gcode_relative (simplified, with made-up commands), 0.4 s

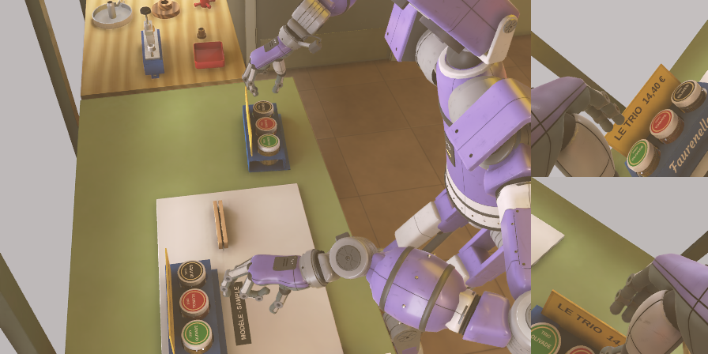R 409 -307 193, 3 2 -100, 100 -3 3, 36, tips 15 21 124, 23 72 125, 6 72 125, -10 41 66. L 520 277 169, 42 7 -91, -86 35 -37, 76, tips 15 -1 125, 24 -92 125, 6 -93 126, -10 -40 66. Base. Camera 584 834 1069, -11 -69 -72, -99 15 1

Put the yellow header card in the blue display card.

M2
